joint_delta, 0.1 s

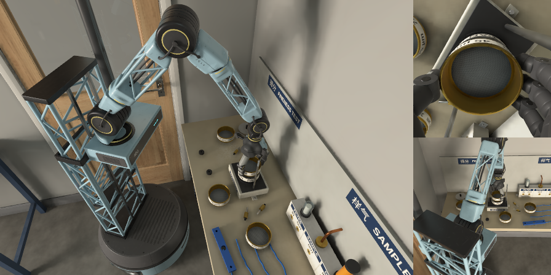R joints -2 37 11 112 -13 32 -38, 655 120 134, 0 0 -100, 49 87 0, 98, tips 0 -62 176, 30 52 178, 0 59 178, -30 49 178. Torso joints 569. Base. Camera 689 -664 1093, -21 67 -71, 96 28 -2

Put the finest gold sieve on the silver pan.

R498505498500498494502485t500528498i500485498m500482499r500485498 B500500500
